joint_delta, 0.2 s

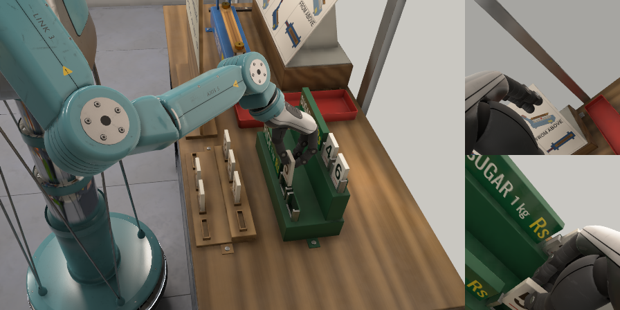R joints 29 44 -49 95 16 -63 51, 489 -307 138, 0 -12 -99, 99 -11 1, 3, tips 15 36 124, 21 54 126, 4 55 125. L joints 96 17 -73 103 61 -102 79, 462 23 497, 0 0 -100, -100 0 0, 96, tips 15 12 123, 21 -106 124, 4 -106 125. Torso joints 525. Base. Camera 206 -844 737, 20 67 -71, 97 -24 5

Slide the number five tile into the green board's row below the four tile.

R490518508497531545486497t501515495i500491496m500495498 B500500500
